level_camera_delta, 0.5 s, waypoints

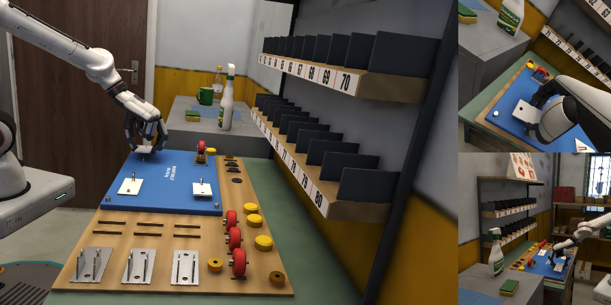R -247 359 1053, 2 100 1, 100 -2 8, 44, tips 22 35 177, 34 100 178, 9 101 177, -14 61 80, -31 60 72. Base. Camera 423, 4 31 95, 99 -12 0

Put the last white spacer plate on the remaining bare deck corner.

R500490500500500500485t502523494i499488497m500490497r500500500l501499500 B500500500
